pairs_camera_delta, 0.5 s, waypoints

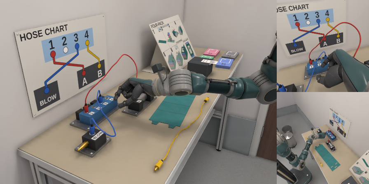R -66 31 845, -75 66 8, -45 -59 68, 14, tips 15 26 124, 15 67 125, 6 43 74, -10 40 66, -21 39 60. Base. Camera 488, 0 -90 -43

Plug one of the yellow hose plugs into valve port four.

position x=-6 y=+3 z=+2 rotation rx=+0.0 ry=+0.1 rz=-0.2 grip=-1 thumb thumb_x=+0 thumb_y=+1 thumb_z=+0 index index_x=+0 index_y=+0 index_z=+0 middle middle_x=+0 middle_y=+0 middle_z=+0 ring ring_x=+0 ring_y=+0 ring_z=-1 little little_x=+0 little_y=+0 little_z=+0 | base forward=-23 left=-5 turn_left=+0.1
